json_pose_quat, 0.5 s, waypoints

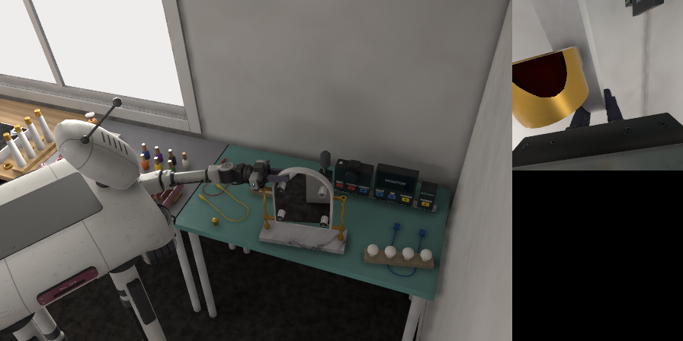R 747 -2 320, 62 -77 12, 78 63 0, 24. Base. Camera 17 -985 1415, 40 64 -66, 81 -58 -8
{"arm": {"position": [0.747, -0.002, 0.320], "rotation": [0.674, 0.288, 0.599, -0.322], "gripper": 0.024}, "base": [0.000, 0.000, 0.000]}

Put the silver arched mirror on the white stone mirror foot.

{"arm": {"position": [0.747, -0.003, 0.297], "rotation": [0.675, 0.285, 0.595, -0.331], "gripper": 0.000}}
